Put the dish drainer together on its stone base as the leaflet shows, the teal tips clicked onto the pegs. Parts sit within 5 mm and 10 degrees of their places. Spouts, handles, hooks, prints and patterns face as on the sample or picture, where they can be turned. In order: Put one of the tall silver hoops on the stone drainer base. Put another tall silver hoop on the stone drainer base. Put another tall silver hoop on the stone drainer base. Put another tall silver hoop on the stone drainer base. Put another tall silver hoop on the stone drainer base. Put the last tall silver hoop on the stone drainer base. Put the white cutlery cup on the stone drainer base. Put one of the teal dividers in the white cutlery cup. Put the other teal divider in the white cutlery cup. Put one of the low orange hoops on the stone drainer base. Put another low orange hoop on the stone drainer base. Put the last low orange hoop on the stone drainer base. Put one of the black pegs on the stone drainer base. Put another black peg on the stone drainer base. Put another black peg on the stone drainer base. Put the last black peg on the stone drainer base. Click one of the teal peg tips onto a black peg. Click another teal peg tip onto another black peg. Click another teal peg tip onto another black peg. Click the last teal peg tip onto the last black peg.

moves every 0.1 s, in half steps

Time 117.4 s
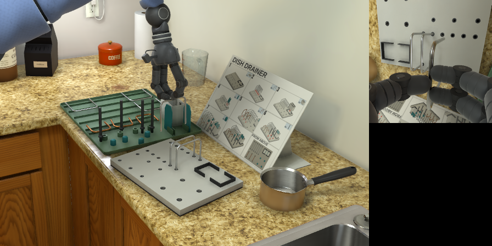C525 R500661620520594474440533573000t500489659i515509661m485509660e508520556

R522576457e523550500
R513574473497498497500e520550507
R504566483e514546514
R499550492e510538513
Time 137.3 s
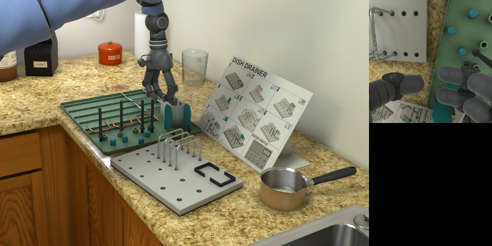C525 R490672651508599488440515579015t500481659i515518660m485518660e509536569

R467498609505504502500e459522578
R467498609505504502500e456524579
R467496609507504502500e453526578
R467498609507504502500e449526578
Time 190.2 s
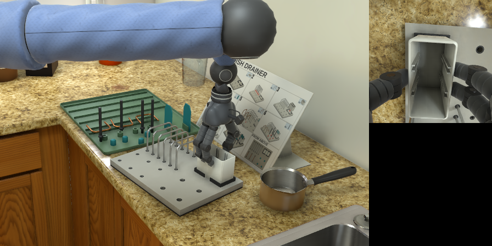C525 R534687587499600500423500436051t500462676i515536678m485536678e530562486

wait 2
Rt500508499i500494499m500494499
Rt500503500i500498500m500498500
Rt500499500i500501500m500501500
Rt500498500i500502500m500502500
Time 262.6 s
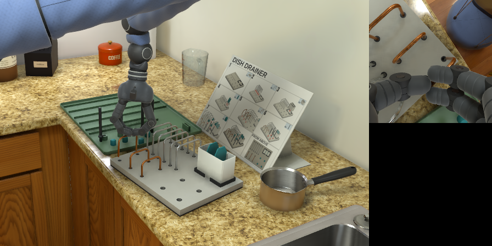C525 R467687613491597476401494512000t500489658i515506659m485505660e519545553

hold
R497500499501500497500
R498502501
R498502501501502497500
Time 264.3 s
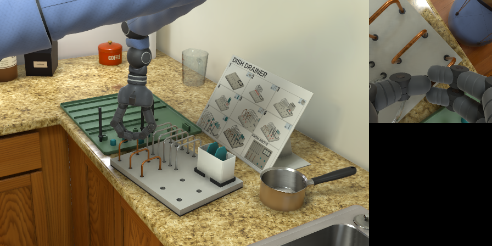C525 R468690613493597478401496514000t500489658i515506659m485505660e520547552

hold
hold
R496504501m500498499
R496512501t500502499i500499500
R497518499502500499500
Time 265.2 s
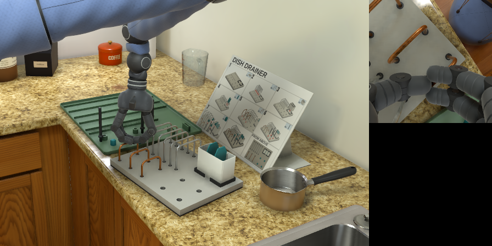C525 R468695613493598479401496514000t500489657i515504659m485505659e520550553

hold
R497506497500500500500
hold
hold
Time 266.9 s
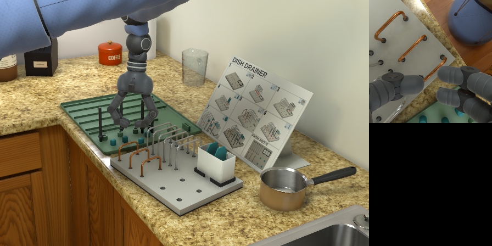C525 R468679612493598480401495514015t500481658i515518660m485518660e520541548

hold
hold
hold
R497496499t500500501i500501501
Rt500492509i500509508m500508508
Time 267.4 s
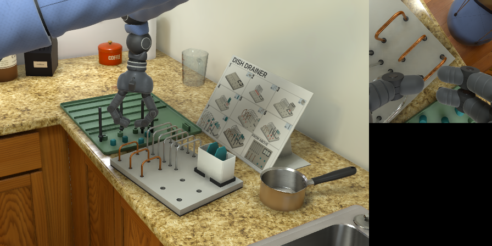C525 R468679612493598479401495514015t500481658i515518660m485518660e520540548

Rt500470519i500531518m500530518
Rt500449519i500549518m500549519
Rt500445509i500555509m500555509
Rt500458499m500538501
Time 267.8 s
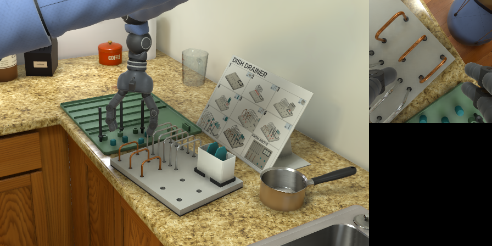C525 R468679612493598479401495514113t500431680i515567681m485567681e520540548

Rt500477496i500524497m500524497
hold
hold
R496490500
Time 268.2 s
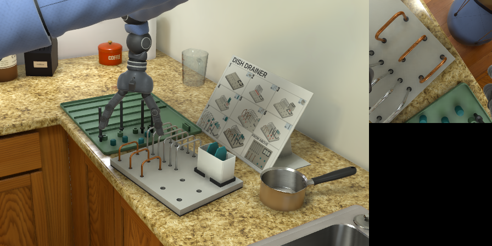C525 R468679612493598479401495514152t500408677i515590678m485590678e520540548

R496480501
R497470503500498500500
R497462508500494500500t500505500i500496500m500496500
R496458519501488502500t500513500i500488500m500488500
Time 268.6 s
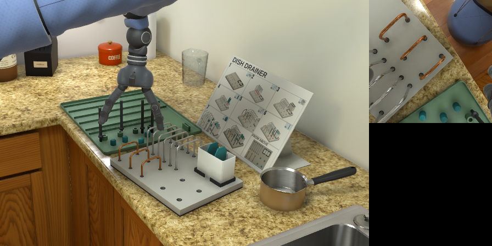C525 R468673613493598479401495512152t500409677i515589678m485589679e519537547

R499460530501484502500t500512500i500488500e486472514
R499468541501478502500t500510499i500489499m500490499
R499476552501472502500t500507500i500489500m500490500
R499482558501468504500t500506500i500489500m500489500
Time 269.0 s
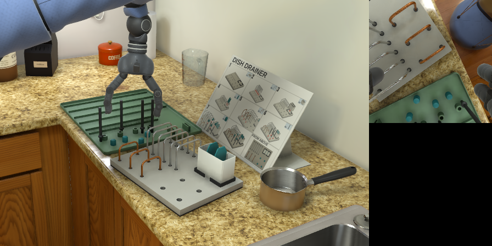C525 R468667620494598479400494499130t500423676i515575678m485576678e515532553

R500488562503464503500t500506500i500488500m500489500
R501490564503464503500t500506500i500489500m500489500e474488549
R499490565503464503500t500507500i500488500m500489500e472488549
R499490565503464503500t500508500i500488500m500489500e470490550
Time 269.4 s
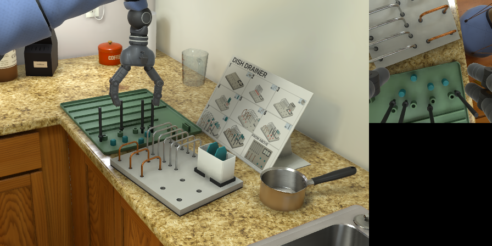C525 R469665634496598480404491473108t500431677i515561678m485562678e509529563

R499492565503464503500t500508500i500488500m500489500e469492548
R499490565503464503500t500509500i500488500m500488500e469490546
R499490565503464503500t500509500i500488500m500488500
R499490565504464505500t500509500i500488500m500488500
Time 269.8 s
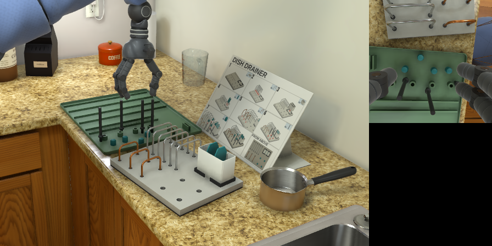C525 R470663650499598481417489445080t500443677i515544678m485546678e502526574

R500494562504464505500t500509500i500488500m500488500
R501498558503466503500t500511500i500488500m500488500
R499506554503470501500t500512500i500488500m500487500
R498514544503476501500t500512500i500488500m500487500
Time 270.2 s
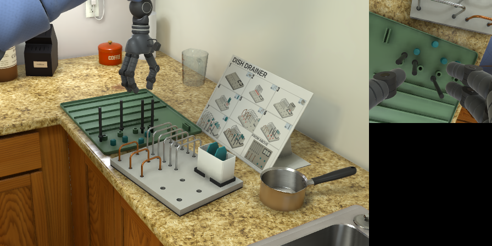C525 R471664662500598483434487426052t500456677i515529678m485531678e495526583

R499522530503482501500t500512500i500489500m500487500
R498526518503490501500t500512500i500494500m500494500
R499526509503494501500t500513500i500496500m500495500e497518514
R497522503502498499500t500513500
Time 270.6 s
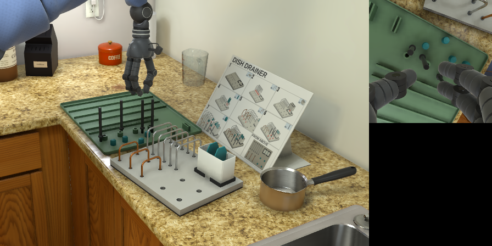C525 R471670667500599484441487420026t500471677i515520678m485520679e493530587

R496512501t500502499i500497499m500496499
Rt500503498i500495498m500495498
Rt500503500i500501500m500500499
R497498499i500502501
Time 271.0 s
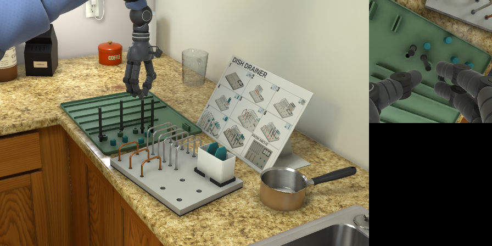C525 R471672667501599484441488420016t500478676i515516677m485516677e493530588

Rm500502501
R496500500m500501501
R496506501e506520504
R498516501e512536504
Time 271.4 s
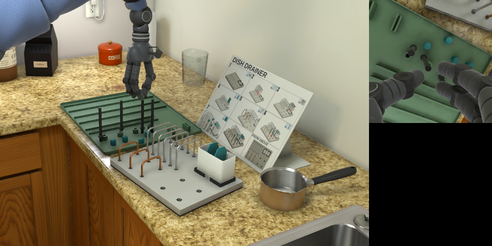C525 R471672667501599484441488420016t500480677i515518678m485518678e494532588

R500526500e517548504
R499532498e515546505
R498524501
R496516500
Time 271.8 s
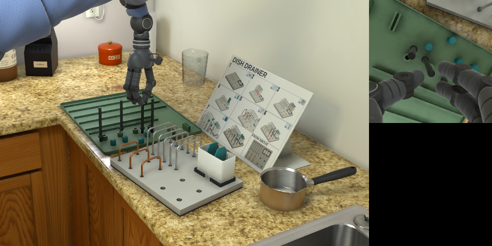C525 R471679668501599484441487420016t500480677i515518678m485519678e496539589

R496506500
hold
hold
Rt500505500i500494500m500495500
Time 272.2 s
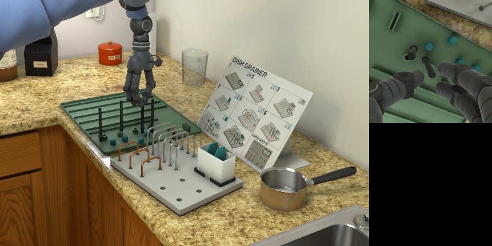C525 R471680668501599484441488420016t500480677i515518678m485519678e496540589

hold
Rt500505500i500494500m500494500
Rt500505500i500494500m500494500
Rt500505500i500494500m500494500
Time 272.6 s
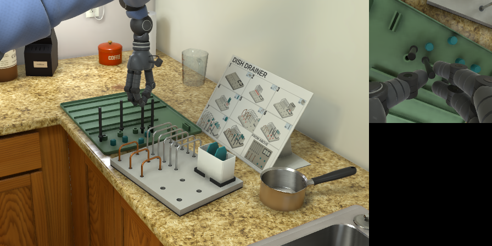C525 R471680668501599484441488420004t500486677i515512679m485512678e496540589

Rt500501500i500498500m500498500
Rt500506497i500494497m500496498
Rt500512494i500490495m500493496
Rt500516492i500486493m500490495
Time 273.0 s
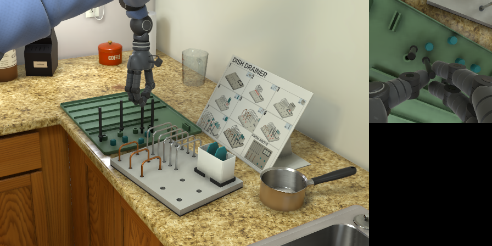C525 R471680668501599484441488420000t500487676i515511679m485508677e496540589

Rt500514493
Rt500513494i500484493m500494498
hold
hold
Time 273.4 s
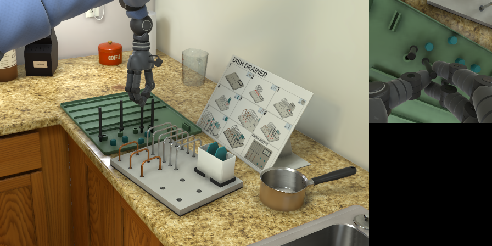C525 R471680668501599484441488420000t500490675i515511678m485502675e496540589

R497488499
R497476499
R497458497
R499442492
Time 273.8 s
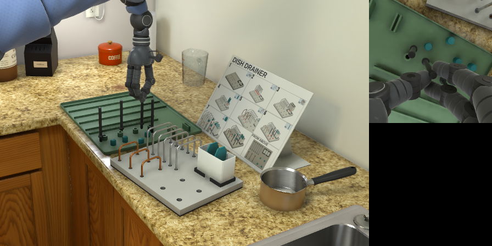C525 R471674667501599484441488420000t500490675i515511678m485502675e496537588

R504426481
R508416471e507450463
R515416456500502500500e514448447
R522426440e522454436
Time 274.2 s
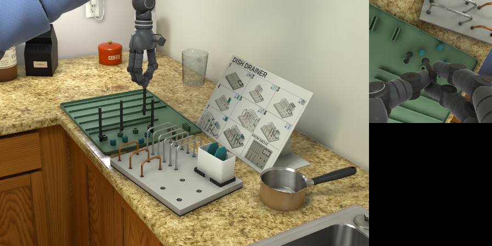C525 R474658660501599485440489421000t500490675i515511678m485502675e499526578

R530444422498504501500e533468425
R536458411e538478416
R539476401498504501500e544488408
R540484399498504501500e543494406
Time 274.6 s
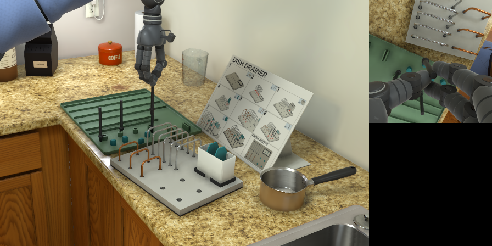C525 R483650641500599485438488422000t500490675i515511678m485502675e507520559

R541490396498504501500e540500405
R541492396498504501500e537502402
R539494395498504501500e536506398
R539492397498504501500e531508398
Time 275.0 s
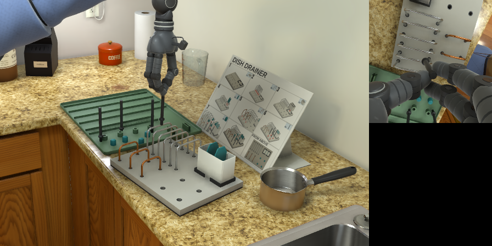C525 R492649618499599485436488424000t500490675i515511678m485502675e515519537

R542496393498504501500e528512395
R541498396498504501500
R540508399497504499500
R537518406497504499500
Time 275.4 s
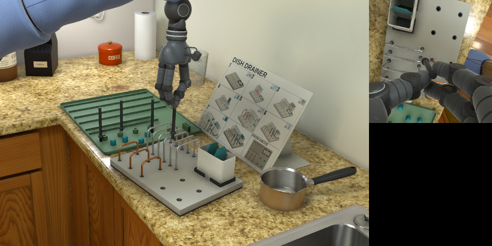C525 R501650596498599485434487426000t500490675i515511678m485502675e520523514

R531536419e518534424
R526552434498502501500e516538442
R519564450e516542464
R512566465499502498500e515542479
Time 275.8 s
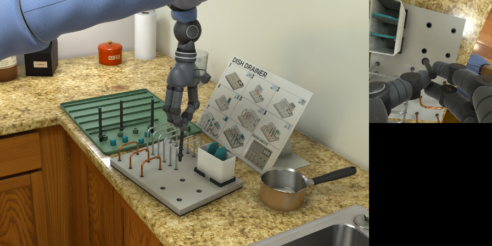C525 R507662583497599484433486427000t500490675i515511678m485502675e524530501

R505558479e512536493
R500548489t500512495i500483493e510530503
R499530496
R497516499
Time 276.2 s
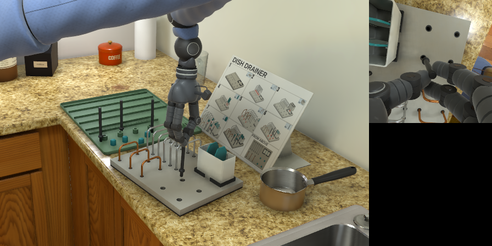C525 R508672581498599484432487427000t500489676i515511678m485502675e526536501

hold
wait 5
R496496500
hold
hold
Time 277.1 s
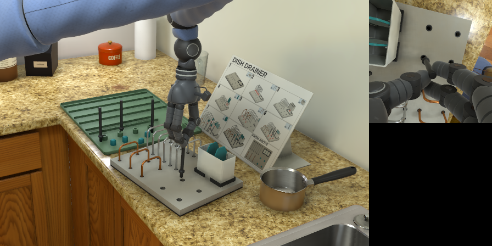C525 R508672581498599484433487427000t500489676i515511678m485502675e526536501

hold
R497500503499500498500
R497502503498500494500
R499504503
R498502501
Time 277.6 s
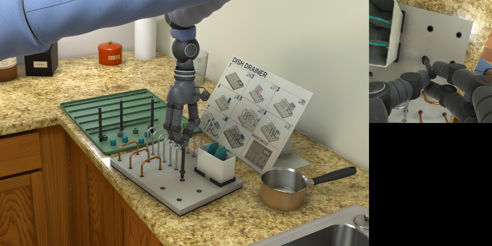C525 R508673582500599483432488427000t500489676i515511678m485502675e526536503

R497500499501500497500
hold
hold
Ri500483492
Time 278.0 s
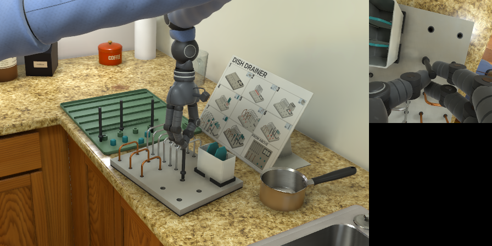C525 R508674582501599483432489427000t500489676i515511678m485502675e526536503

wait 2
R497498499
R497502499
R496504500
R496506501
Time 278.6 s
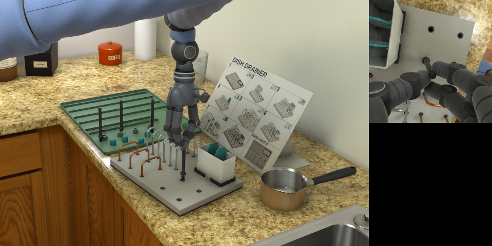C525 R508675582501599483432489427000t500489676i515511678m485502675e526537503

R496506501
hold
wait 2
R497498499
hold
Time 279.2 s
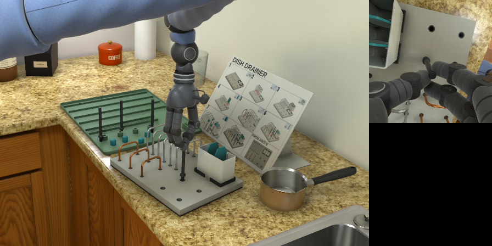C525 R508676582501599483432489427000t500489676i515511678m485502675e526537504

R497500499
R497500497
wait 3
R497502499
R497506499499500498500
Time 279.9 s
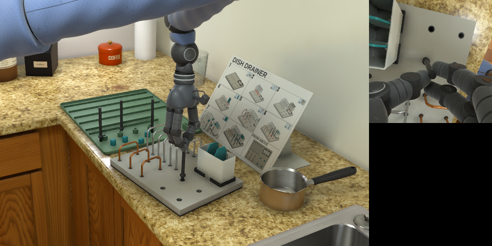C525 R508676582501599483432489427000t500489676i515511678m485502675e526538504

R497508499
R497508499
R497508499
hold
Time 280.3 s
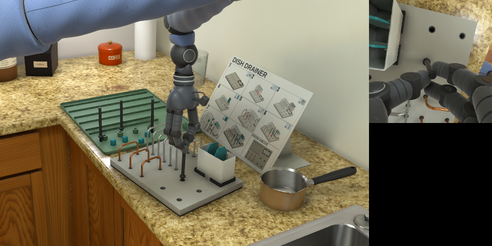C525 R508677582502599483432489427000t500489676i515511678m485502675e526538505

hold
hold
R495508498
R495512498e507524495
R496516500e510534492
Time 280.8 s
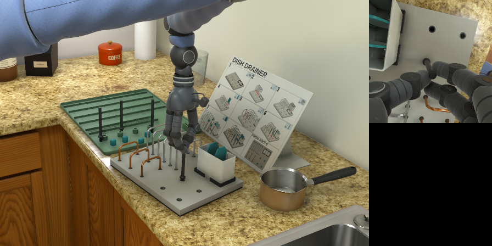C525 R508678582502599483432489427000t500489676i515511678m485502675e527540505

R497518499e510534492
Re507526495
hold
hold
